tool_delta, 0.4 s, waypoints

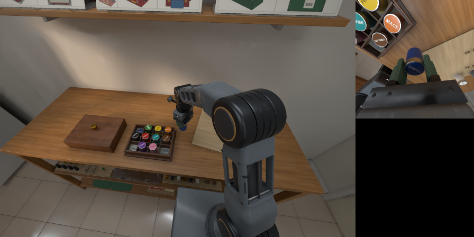R 28 538 451, 1 100 0, 61 -1 79, 40. Base. Camera 1569, 0 75 66, 100 0 0

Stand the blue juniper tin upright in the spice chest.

R627427492501501460490 B500500500
